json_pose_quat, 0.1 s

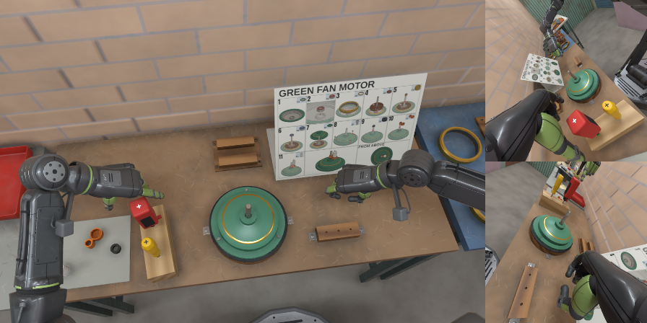R 448 -134 915, -1 0 -100, 35 94 -1, 7, tips 18 31 106, 18 63 108, 7 43 74, -9 40 66, -21 39 60. L 465 380 1028, 6 -1 -100, -10 99 -2, 72, tips 15 12 123, 15 -106 124, 6 -44 75, -10 -40 70, -22 -38 63. Base. Camera 139 171 1799, 45 -6 -89, -13 -99 0
{"right": {"position": [0.448, -0.134, 0.915], "rotation": [0.004, -0.178, -0.984, 0.002], "gripper": 0.007, "thumb": [0.018, 0.031, 0.106], "index": [0.018, 0.063, 0.108], "middle": [0.007, 0.043, 0.074], "ring": [-0.009, 0.040, 0.066], "little": [-0.021, 0.039, 0.060]}, "left": {"position": [0.465, 0.380, 1.028], "rotation": [0.028, -0.052, 0.998, -0.007], "gripper": 0.072, "thumb": [0.015, 0.012, 0.123], "index": [0.015, -0.106, 0.124], "middle": [0.006, -0.044, 0.075], "ring": [-0.010, -0.040, 0.070], "little": [-0.022, -0.038, 0.063]}, "base": [0.000, 0.000, 0.000]}

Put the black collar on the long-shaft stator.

{"right": {"index": [0.018, 0.064, 0.108], "middle": [0.007, 0.043, 0.073], "ring": [-0.010, 0.040, 0.065], "little": [-0.022, 0.039, 0.059]}, "left": {"position": [0.463, 0.380, 1.029], "rotation": [0.027, -0.057, 0.998, -0.007], "gripper": 0.059, "thumb": [0.015, -0.002, 0.125], "index": [0.015, -0.091, 0.126], "middle": [0.006, -0.043, 0.075], "ring": [-0.010, -0.041, 0.066], "little": [-0.021, -0.039, 0.060]}}
